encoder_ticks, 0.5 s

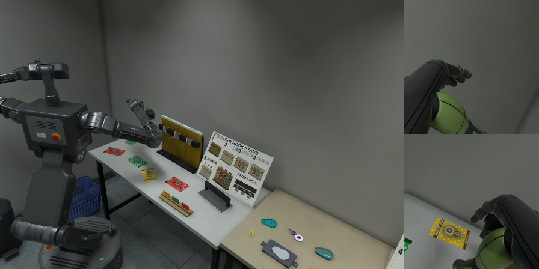R joints 42 56 -35 119 31 -87 75, 522 -304 970, 25 11 -96, 84 -51 15, 43, tips 15 7 125, 15 86 126, 6 43 74, -10 40 66, -22 39 60. L joints 13 107 23 140 53 -76 132, 427 331 1273, 83 -22 -51, -43 -83 -35, 96, tips 15 12 123, 21 -106 124, 4 -106 125, -13 -107 122, -28 -104 102. Torso joints 409. Base. Camera -1150 -951 1829, 87 13 -47, 18 -98 5
2522,2682,1645,3401,2398,1056,2900,43,15,7,125,15,86,126,6,43,74,-10,40,66,-22,39,60,2199,3267,2307,3645,2649,1179,3552,96,15,12,123,21,-106,124,4,-106,125,-13,-107,122,-28,-104,102,409,0,0,2048

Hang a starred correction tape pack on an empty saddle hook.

2642,2487,1468,2996,2266,1131,2682,42,15,7,125,15,86,126,6,43,75,-10,40,67,-21,39,60,2199,3266,2307,3645,2649,1179,3552,96,15,12,123,21,-106,124,4,-106,125,-13,-107,122,-28,-104,102,409,0,0,2048
